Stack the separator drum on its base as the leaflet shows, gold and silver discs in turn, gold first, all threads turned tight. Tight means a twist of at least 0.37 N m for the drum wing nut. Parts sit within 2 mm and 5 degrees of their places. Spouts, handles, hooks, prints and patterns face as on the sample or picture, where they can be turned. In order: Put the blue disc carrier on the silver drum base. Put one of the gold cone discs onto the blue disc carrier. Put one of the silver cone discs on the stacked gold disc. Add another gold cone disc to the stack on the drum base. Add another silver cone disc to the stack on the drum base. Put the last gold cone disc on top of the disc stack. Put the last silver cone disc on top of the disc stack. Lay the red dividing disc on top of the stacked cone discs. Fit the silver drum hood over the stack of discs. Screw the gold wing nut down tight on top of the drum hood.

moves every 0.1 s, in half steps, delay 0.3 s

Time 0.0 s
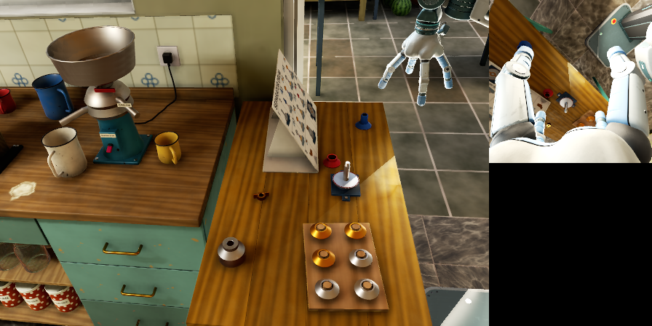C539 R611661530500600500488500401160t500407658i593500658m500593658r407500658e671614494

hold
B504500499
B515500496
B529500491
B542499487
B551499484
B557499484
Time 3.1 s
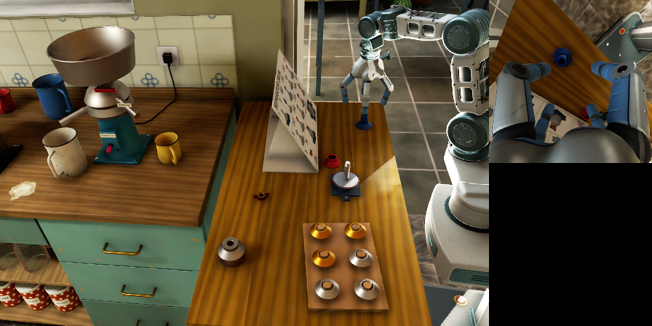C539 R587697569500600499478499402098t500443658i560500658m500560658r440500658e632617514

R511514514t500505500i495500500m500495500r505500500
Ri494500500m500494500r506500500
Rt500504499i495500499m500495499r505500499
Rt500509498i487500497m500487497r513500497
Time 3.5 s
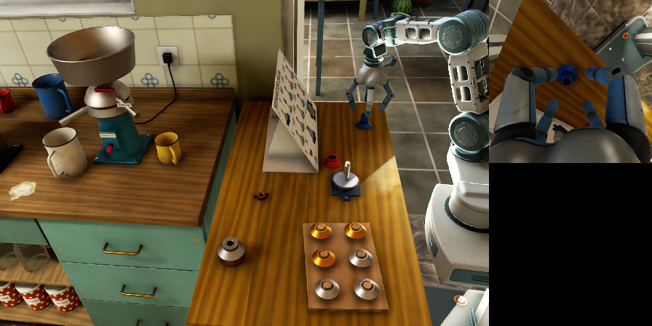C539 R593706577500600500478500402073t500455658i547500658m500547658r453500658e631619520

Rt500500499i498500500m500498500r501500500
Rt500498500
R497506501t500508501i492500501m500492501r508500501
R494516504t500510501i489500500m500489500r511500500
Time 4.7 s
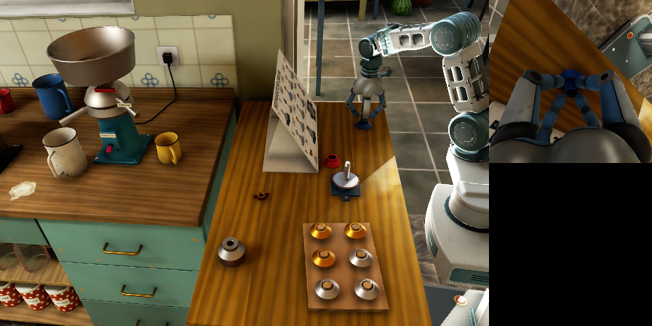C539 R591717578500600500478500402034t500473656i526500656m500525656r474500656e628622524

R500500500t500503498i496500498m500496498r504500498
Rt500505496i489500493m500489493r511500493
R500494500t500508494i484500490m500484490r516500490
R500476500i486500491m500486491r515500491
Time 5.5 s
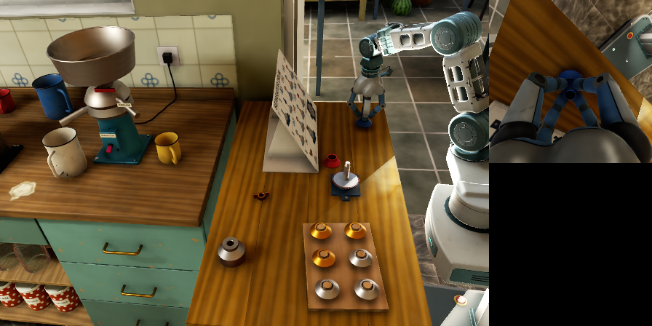C539 R591715578500600500478500402020t500480656i519500656m500519656r480500656e628621524

R461472409
R462476403
R462476403
R462476403
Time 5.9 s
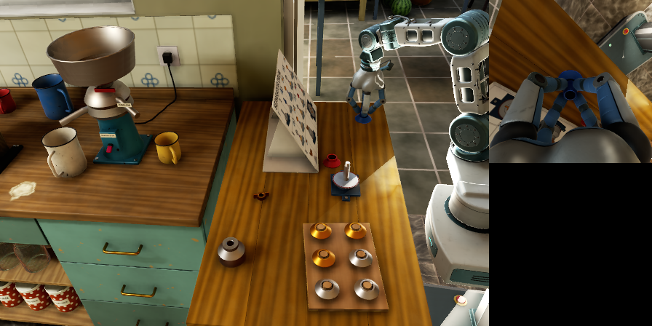C539 R586704566500600501478501402020t500480656i519500656m500519656r480500656e631618515

R462476403
R462476403
R462476403
R462476403
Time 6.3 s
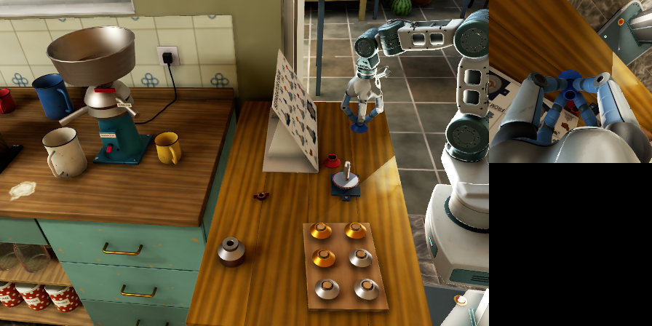C539 R578699545500600501478501403020t500480656i519500656m500519656r480500656e634614505

R462478403
R462484403
R461492404
R462498407
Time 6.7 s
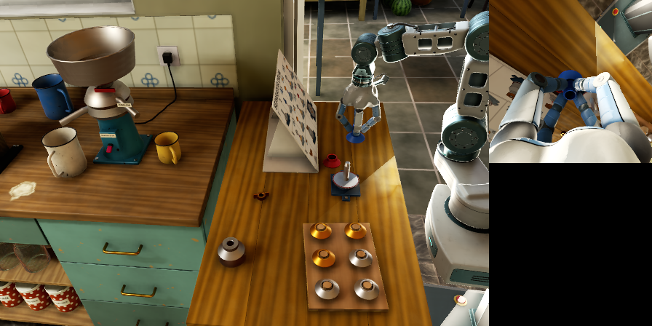C539 R570694525500600501478501403020t500480656i519500656m500519656r480500656e636613498

R468502421
R476504442
R487502467
R495502487
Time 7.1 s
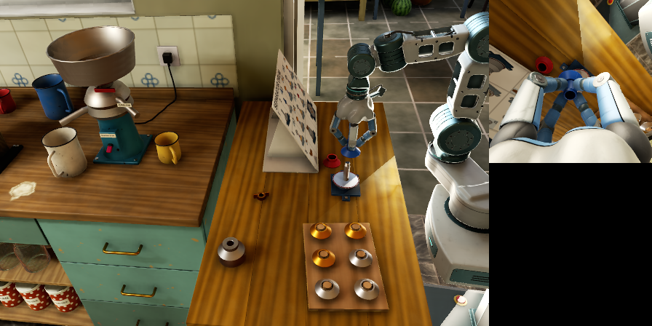C539 R562693504500600501478501402020t500480656i519500656m500519656r480500656e633613496

R499500497
hold
hold
hold
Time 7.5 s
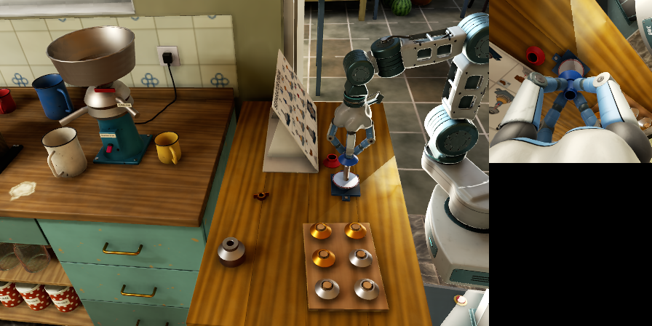C539 R560693498500600500478500402020t500480656i519500656m500519656r480500656e630613496

R499514497
R496528494
R495542496
R498552499
R500556500t500507497r514500492
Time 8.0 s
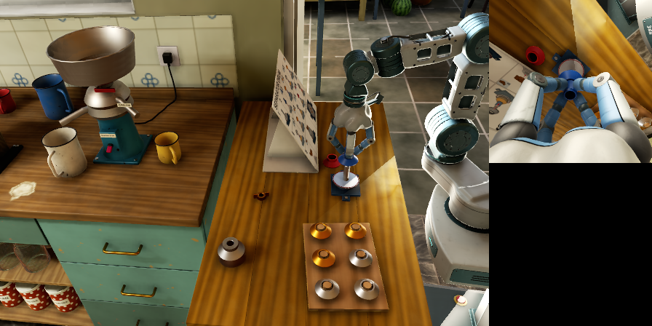C539 R560694498500600500478500403020t500480656i519500656m500519656r480500656e630613496

R500552500
R500542500
R500530500t500505498i490500495m500490495r511500495
R500516500t500502499i496500498m500497498r504500498
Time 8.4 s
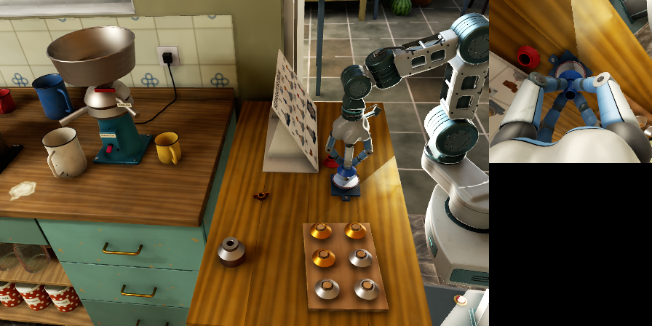C539 R559705498500600500478500402020t500480656i519500656m500519656r480500656e626613496

R500506500t500499500i501500500m500501500r499500500
R500502500t500497500i502500500m500503500r497500500
R500498500t500498500i502500500m500502500
R500484500
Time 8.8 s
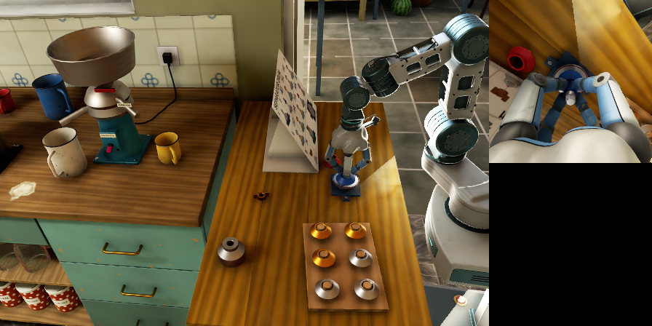C539 R559712497500600500478500402021t500480656i520500656m500519656r480500656e623613496

R501462498t500494500i506500500m500506500r494500500
R499436488500502500500t500481501i519500501m500520501r481500501
R497424472500506500500t500480501i521500501m500521501r479500501e522498504
R496448438501510498500t500485501i517500501m500517501r483500501
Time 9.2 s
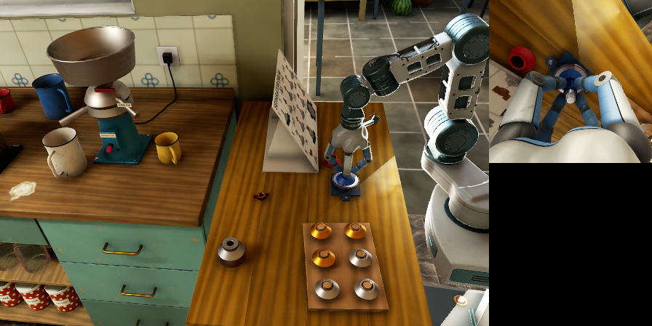C539 R559709497500600500478500402026t500477656i522500656m500522656r478500656e624613496

R497482408499512497500
R492508390498514499500
R494518389500514500500t500499500
R496526395500514500500
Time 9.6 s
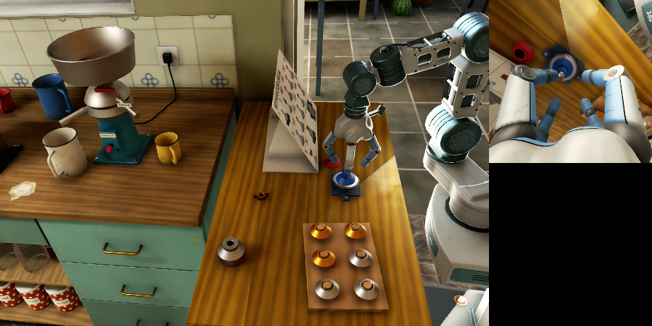C539 R559697489500600501473500404066t500457657i542500657m500542657r458500657e628613496

R494534395498512499500
R494540400498512499500
R497540408497512501500i501500500
R497534430497510501500
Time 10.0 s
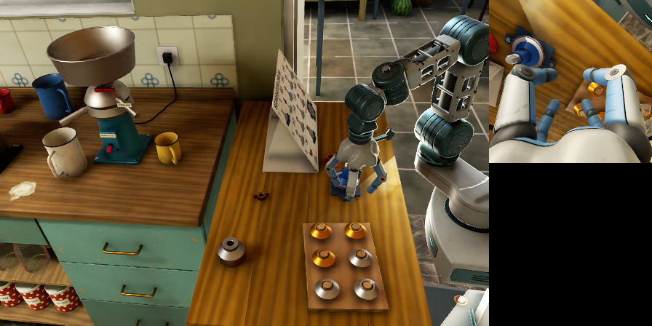C539 R557702465500600501463501407069t500456657i544500657m500544657r456500657e621613493

R497526454497508501500
R499514478
hold
R500500500500500500500
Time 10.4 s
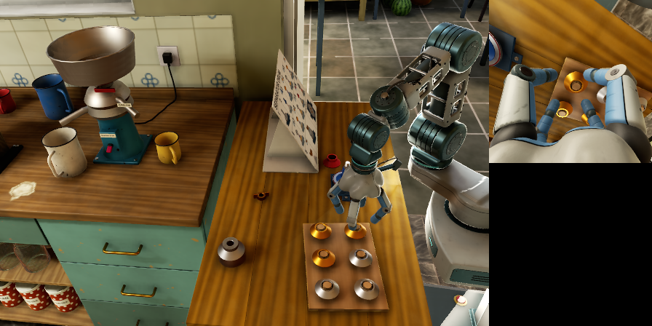C539 R557709448500600500455500410069t500456657i545500657m500544657r456500657e610613486

hold
R498502499
R496516498
R495532496
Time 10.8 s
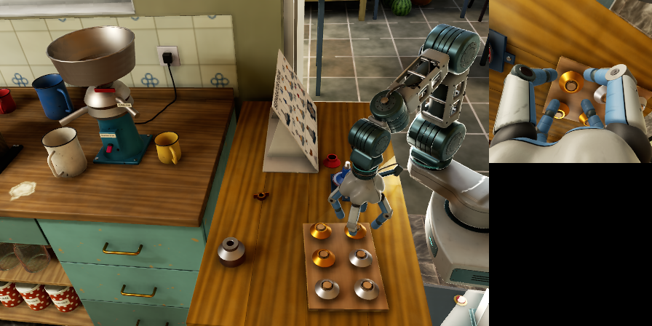C539 R557711446500600500454500411069t500456657i545500657m500544657r456500657e608613485

R497540496
R500538500t500504500i496500500m500496500r504500500
R501526503
R500510500t500504500i496500500
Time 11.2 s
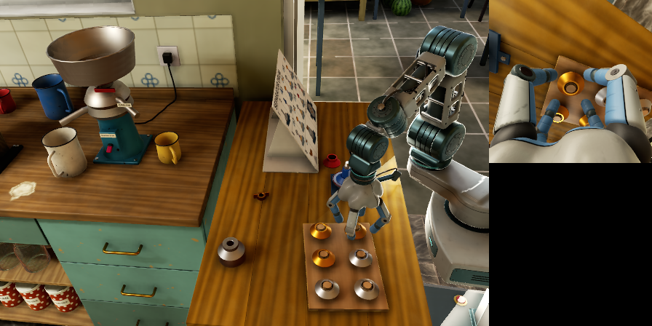C539 R556715445500600500454500411069t500455657i545500657m500544657r456500657e606614483

R500502500t500504500i496500500m500496500r504500500
Rt500504500i496500500m500496500r504500500
R500500500t500504500i496500500
R500496500t500501500i498500500m500499500r501500500
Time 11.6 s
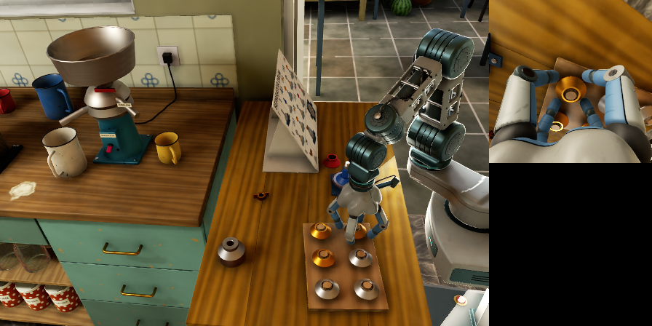C539 R556720446500600500454500411062t500460657i541500657m500540657r459500657e604614481

R500484500t500503499i494500499m500494499r505500499
R499468502t500504499i493500498m500493498r507500498
R501448516t500505499i493500498m500492498
R502436534
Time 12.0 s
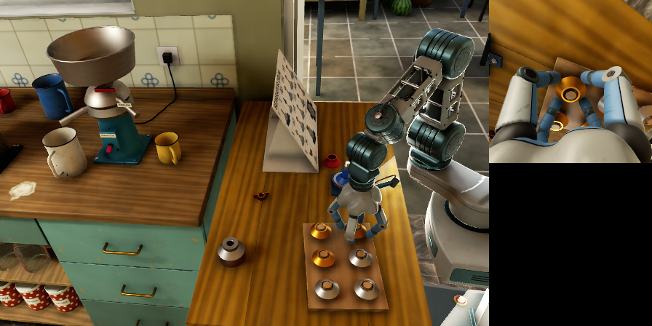C539 R556719446500600500454500411056t500463657i538500657m500538657r462500657e604614481

R504444566
R505458588
R508464601
R507466603
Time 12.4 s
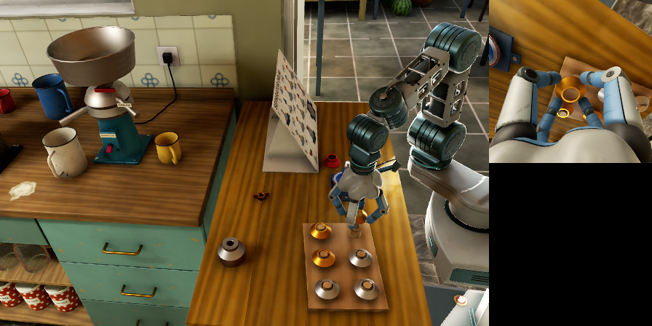C539 R556708451500600500454500411053t500464657i537500657m500536657r464500657e610613486

R506474605
R506480605
R505490602
R506500596
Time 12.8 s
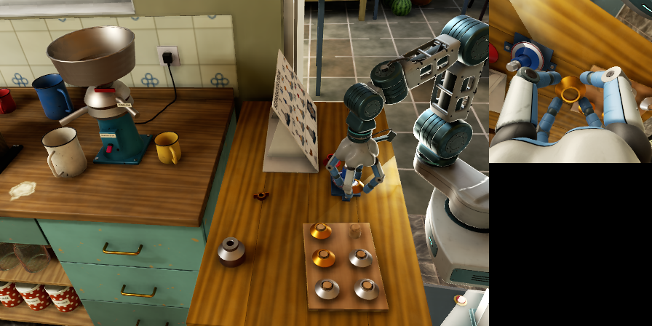C539 R557700472500600499454499411053t500464657i537500657m500536657r464500657e621613493

R505504575
R503504550
R500502524
R499500506
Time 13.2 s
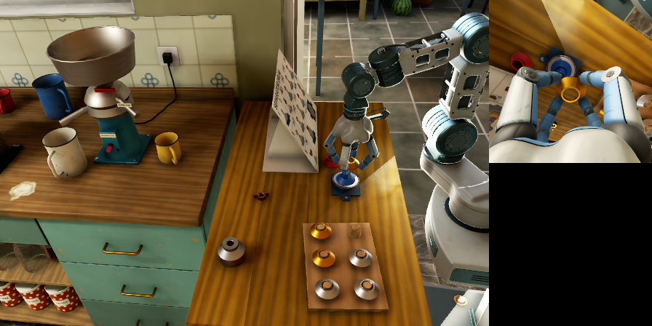C539 R559699493500600499454499411053t500464657i537500657m500536657r464500657e628613496

hold
hold
R500514500
R500530500
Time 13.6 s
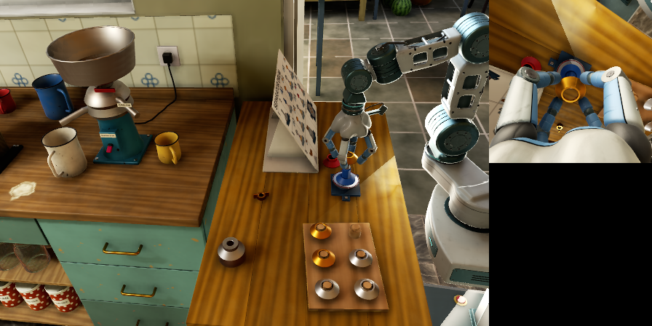C539 R559699498500600500454500411053t500464657i537500657m500536657r464500657e628613496

R500544500
R500550500
R500554500
R500552500
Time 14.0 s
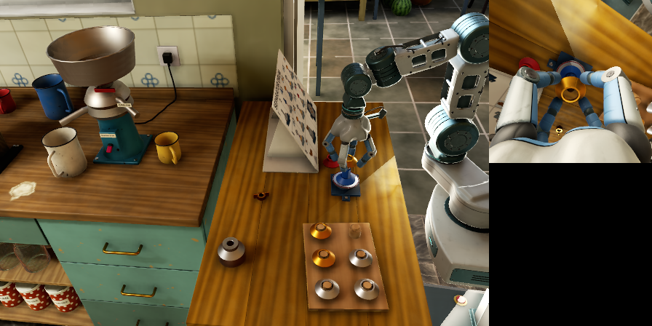C539 R559703498500600500454500411053t500464657i537500657m500536657r464500657e627613496

R500542500
R500528500t500503499i495500499m500495499r504500499e489506506
R500514500t500501500i498500500m500498500r501500500
R502506501t500499500i501500500m500501500r499500500
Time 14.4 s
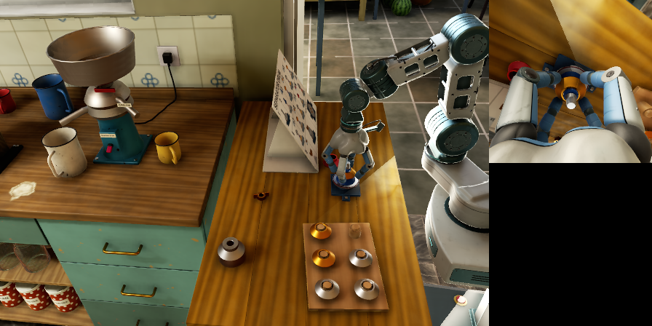C539 R559715498500600500454500411053t500464657i537500657m500536657r464500657e622613496

Rt500497500i503500500m500503500r497500500
R498498499t500495500i505500500m500505500r495500500
R500484500t500492500i508500500m500508500r493500500
R500464500t500494500
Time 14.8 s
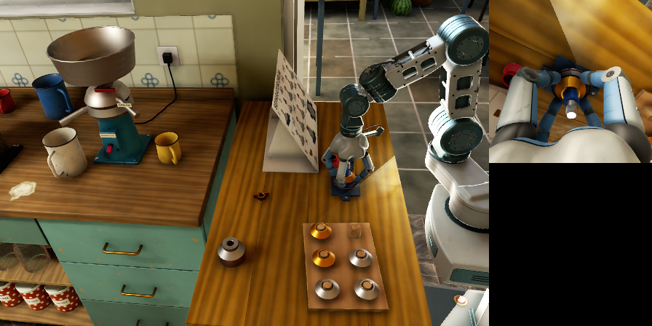C539 R559717498500600500454500411055t500463657i537500657m500537657r463500657e620614497

R500438500i504500500m500504500
R500420496
R498422471
R496438443
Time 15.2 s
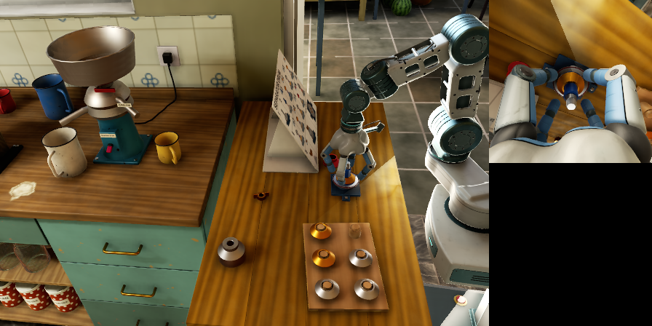C539 R559712498500600500454500411070t500455657i544500657m500544657r456500657e622613497

R492464417
R493488402501502498500
R494504395
R494508395498502499500
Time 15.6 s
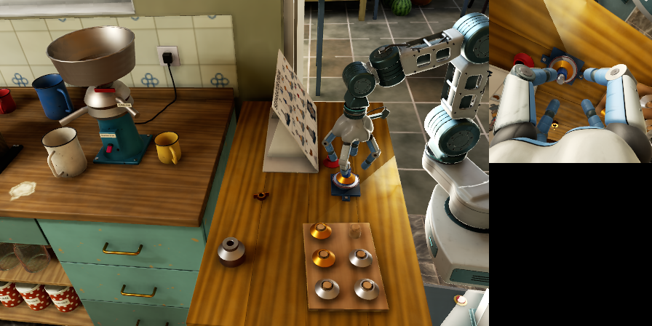C539 R559697490500600500454500411071t500455657i545500657m500545657r455500657e628613496

R493512397
R493516397498502499500
R491520396
R492524399497502501500
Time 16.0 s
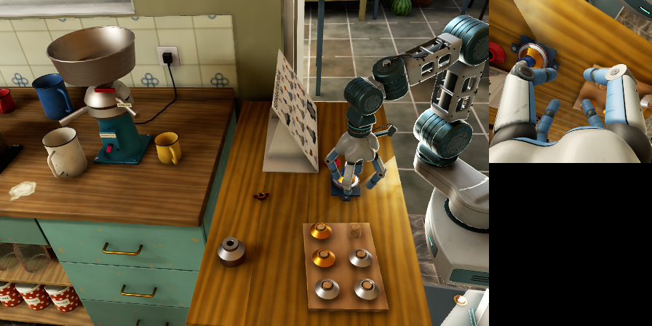C539 R557698468500600501453501412071t500455657i545500657m500545657r455500657e623613494

R494526400
R494526400500502500500
R492528404500502500500
R494530413
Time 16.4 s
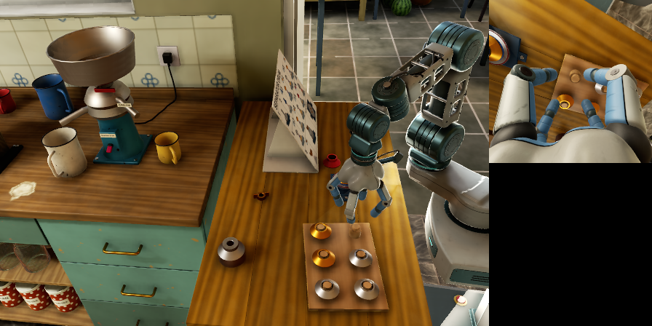C539 R556702446500600500451500413071t500455657i545500657m500545657r455500657e612613487

R495526436
R497520459
R499510479497502501500
hold
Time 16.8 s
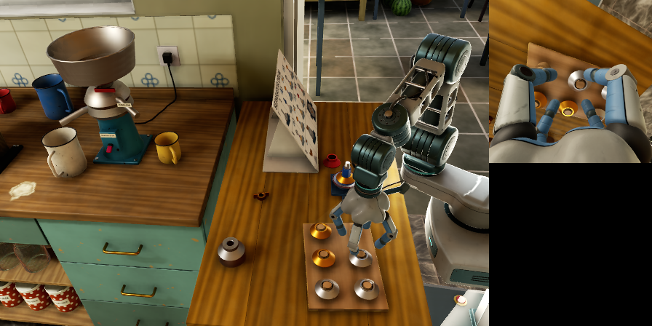C539 R554708427500600501450501413071t500455657i545500657m500545657r455500657e600614475

R500500500
hold
R500504500
R502518501
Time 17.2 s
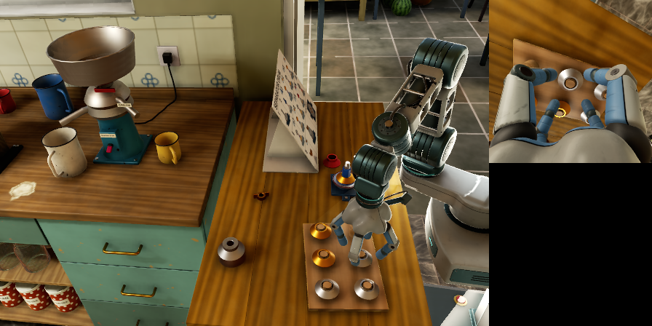C539 R554710423500600500450500414071t500455657i545500657m500545657r455500657e597615471

R502532501
R502540501
R502540501t500504500i495500500m500496500r504500500e494512489
R502526501e496512494
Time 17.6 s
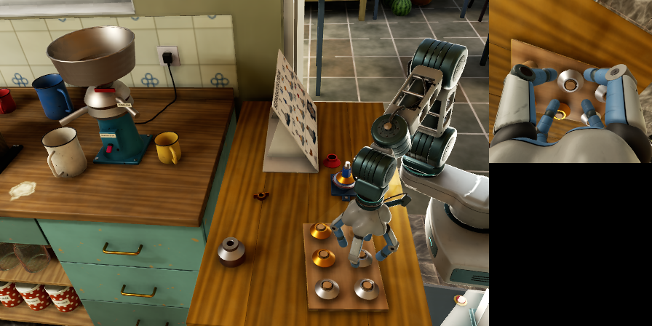C539 R554713423500600500450500414071t500455657i545500657m500545657r455500657e597615471

R501510503t500504500m500496500
Rt500504500i495500500m500496500r504500500
Rt500504500i496500500m500496500
Rt500504500i496500500m500496500r504500500
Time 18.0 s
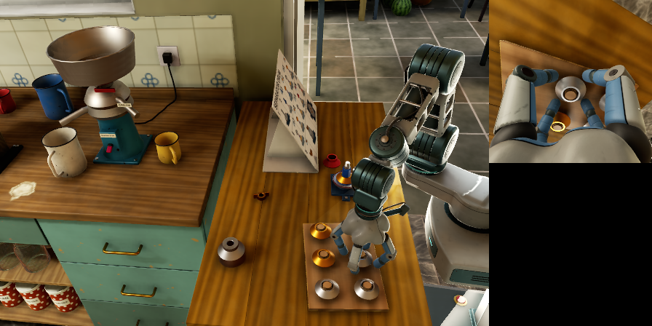C539 R554720423500600500450500414065t500458657i541500657m500542657r458500657e595617469

R500496500t500500501i499500500m500500501r500500501
R500484500t500503499i495500499m500495499r505500499
R501468503t500505499i492500498m500493498r507500498
R501450516t500506498i492500498m500492498r508500498
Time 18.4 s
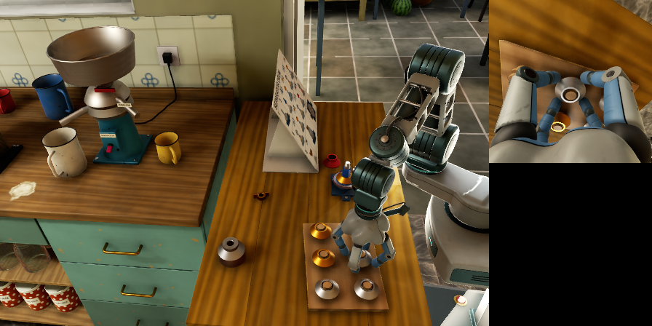C539 R554720423500600500450500414056t500463657i537500657m500538657r462500657e595617469

R503442537t500504499i494500498m500494498
R504452568t500497501i505500502m500503502r497500502
R505468593m500505502
R506478605i506500502
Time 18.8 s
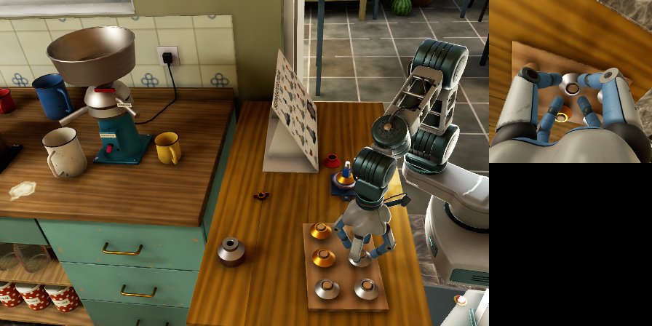C539 R555712425500600500450500414046t500467656i530500656m500532656r468500656e598616472

R506478605
R507478603
R507480603
R506480605
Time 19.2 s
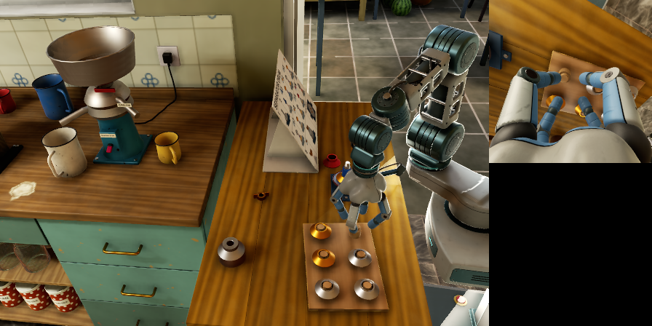C539 R556705444500600499450499414052t500464657i535500657m500535657r465500657e608613484

R506480605
R508484605
R506488605
R505496602
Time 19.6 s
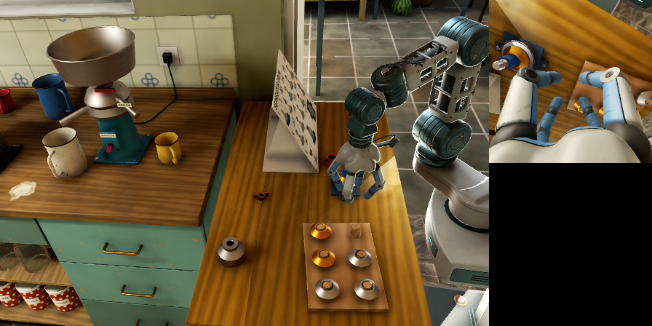C539 R557700467500600499450499413053t500464657i536500657m500536657r465500658e619613493

R505502593
R506504573
R503504550
R500502524
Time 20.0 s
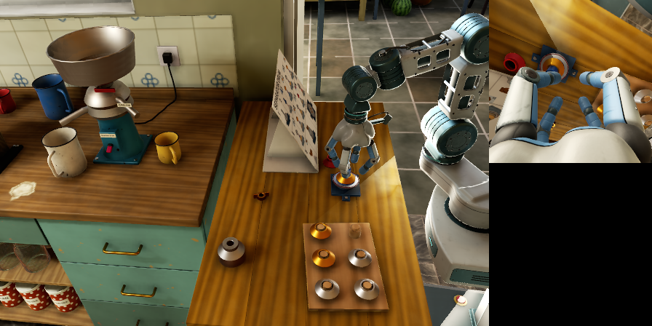C539 R559699489500600499450499413053t500464657i536500657m500536657r465500658e627613495

hold
R500500500
hold
R502500496t500494500i506500500m500506500r493500500
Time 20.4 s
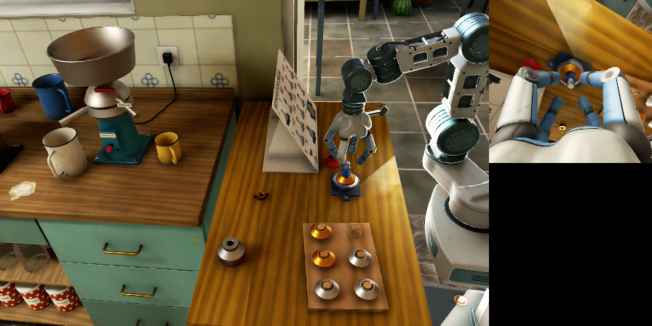C539 R559699498500600499450499414053t500464657i536500657m500536657r465500658e628613496

R503508484t500491500i509500500m500509500r490500500
R507516466
R513528440r495500500
R516536419
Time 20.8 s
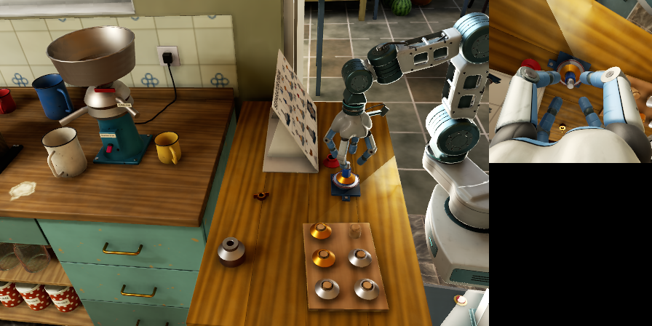C539 R559699497500600500450500414058t500461657i538500658m500538658r462500658e628613496

R505526403i501500500m500501500
R492510395
R486502392
R487502390
